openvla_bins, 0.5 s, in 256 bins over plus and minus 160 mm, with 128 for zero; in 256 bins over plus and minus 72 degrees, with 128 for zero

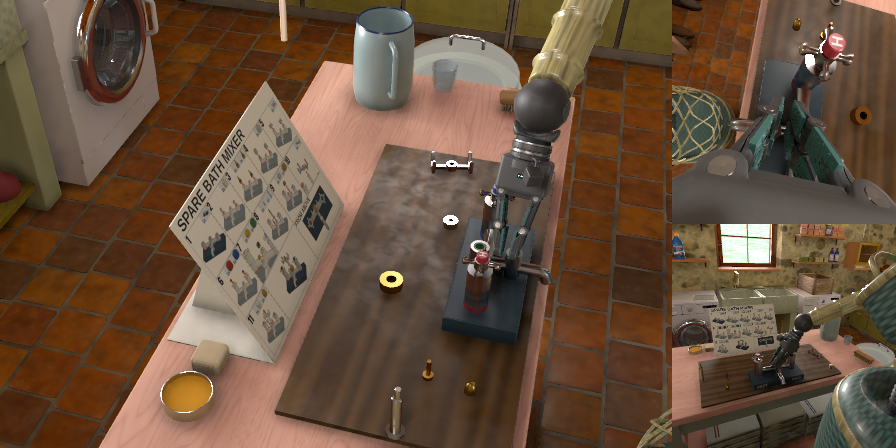R 282 34 1410, -19 96 19, -92 -25 30, 13. Base. Camera 1925, 0 -76 -65

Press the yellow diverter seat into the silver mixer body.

128 109 114 128 128 128 31 128 128 128
